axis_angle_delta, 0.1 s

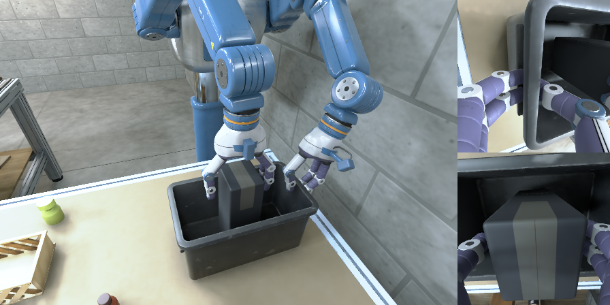R 663 -137 167, 0 0 -100, 0 100 0, 96, tips 0 -57 145, 12 56 147, -12 56 147. L 663 0 124, 0 -41 -91, 0 -91 41, 3, tips 0 6 143, 12 -14 144, -12 -14 144. Camera 1000 -277 516, -76 27 -59, 32 95 1

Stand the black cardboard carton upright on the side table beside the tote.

right position: -0.1 0.0 0.0; gripper: 9.6; thumb: 0.0 -0.1 0.0; index: 0.0 0.0 0.0; middle: 0.0 0.0 0.0
left position: 0.0 0.1 0.0; rotation: -0.75 0.65 0.09 0.1; gripper: 0.0; thumb: 0.0 -0.6 -0.2; index: 0.0 0.3 0.0; middle: 0.0 0.3 0.0
